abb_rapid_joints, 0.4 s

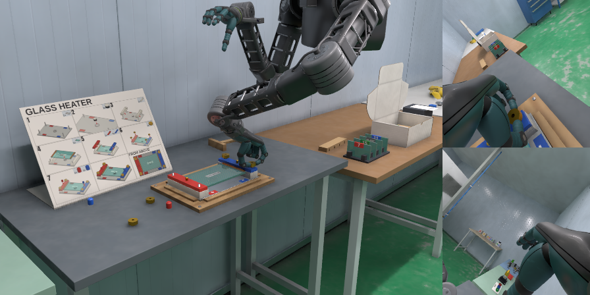R joints 10 6 -27 141 28 -64 -6, 419 42 449, 46 54 -70, 44 54 71, 96, tips 15 -12 123, 21 106 124, 4 106 125, -13 107 122. L joints 53 43 -90 92 98 -78 -113, 344 169 49, -1 -1 -100, 92 39 -1, 9, tips 18 -30 107, 21 -64 108, 6 -45 63, -10 -43 56. Torso joints 527. Base. Camera 746 1420 546, -22 -92 -31, -97 24 0
T_ROB_R: MoveAbsJ [10.2,6.2,-27.3,141.3,27.6,-64.2,-5.9], vmax, fine, tool0;
T_ROB_R: g_MoveTo 96.0;
T_ROB_R: Set_thumb [15.0,-12.0,123.1];
T_ROB_R: Set_index [21.1,105.7,124.2];
T_ROB_R: Set_middle [4.0,106.3,125.3];
T_ROB_R: Set_ring [-12.5,106.7,121.6];
T_ROB_L: MoveAbsJ [53.1,42.7,-90.1,92.3,98.0,-78.1,-112.8], vmax, fine, tool0;
T_ROB_L: g_MoveTo 9.3;
T_ROB_L: Set_thumb [18.3,-30.1,106.7];
T_ROB_L: Set_index [20.8,-63.9,107.7];
T_ROB_L: Set_middle [6.2,-44.8,63.0];
T_ROB_L: Set_ring [-9.8,-42.6,55.7];
Set_torso [526.7];
Set_base [0.0,0.0,0.0];

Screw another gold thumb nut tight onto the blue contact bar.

T_ROB_R: MoveAbsJ [10.3,6.1,-27.3,141.3,27.7,-64.4,-5.8], vmax, fine, tool0;
T_ROB_L: MoveAbsJ [62.1,30.3,-103.8,92.2,85.3,-95.1,-144.1], vmax, fine, tool0;
T_ROB_L: g_MoveTo 0.0;
T_ROB_L: Set_thumb [19.9,-46.1,98.7];
T_ROB_L: Set_index [21.0,-48.9,99.6];
T_ROB_L: Set_middle [6.2,-44.9,63.0];
T_ROB_L: Set_ring [-9.8,-42.6,55.6];
Set_base [0.1,0.0,0.0];
